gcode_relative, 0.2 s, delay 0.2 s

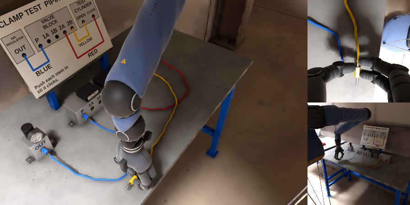R 585 95 30, -1 0 -100, -100 6 1, 5, tips 0 -17 158, 15 8 161, -15 13 160. Base. Camera 311 398 807, 38 -57 -73, -83 -55 -1

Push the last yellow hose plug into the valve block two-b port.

G91 G1 X21.8 Y-33.0 Z9.5 A2.1 B2.6 C-10.4 S0.0
M100 (thumb) 0.0 1.1 -0.1
M100 (middle) 0.0 -1.0 0.0
M100 (base) -0.1 0.2 0.1
